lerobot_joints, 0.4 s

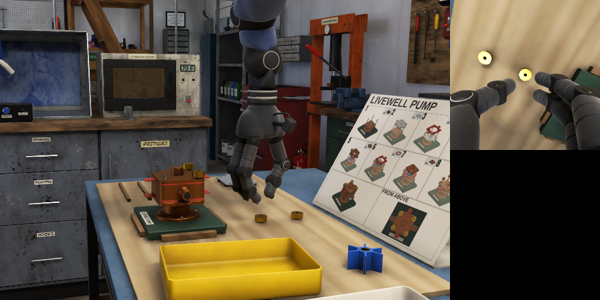R joints 113 21 -119 108 -64 13 -15, 716 -38 77, 0 0 -100, -99 -17 0, 27, tips 0 -26 176, 15 24 178, -15 24 178. Torso joints 656. Base. Camera 152 -927 331, 47 87 -16, 88 -47 1
{"j1.pos": 112.6, "j2.pos": 21.1, "j3.pos": -119.4, "j4.pos": 108.2, "j5.pos": -64.0, "j6.pos": 13.3, "j7.pos": -15.1, "grip.pos": 18, "thumb_x.pos": 0.0, "thumb_y.pos": -25.5, "thumb_z.pos": 176.5, "index_x.pos": 15.2, "index_y.pos": 24.0, "index_z.pos": 177.8, "middle_x.pos": -15.2, "middle_y.pos": 23.9, "middle_z.pos": 177.8, "t1.pos": 655.6, "forward.pos": 0.0, "left.pos": 0.0, "turn_left.pos": 0.0}

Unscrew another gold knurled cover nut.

{"j1.pos": 115.8, "j2.pos": 21.9, "j3.pos": -111.9, "j4.pos": 110.5, "j5.pos": -70.8, "j6.pos": 18.0, "j7.pos": 29.0, "grip.pos": 18, "thumb_x.pos": 0.0, "thumb_y.pos": -24.8, "thumb_z.pos": 176.4, "index_x.pos": 15.2, "index_y.pos": 23.5, "index_z.pos": 177.7, "middle_x.pos": -15.2, "middle_y.pos": 23.4, "middle_z.pos": 177.8, "t1.pos": 655.4, "forward.pos": 0.0, "left.pos": 0.0, "turn_left.pos": 0.0}
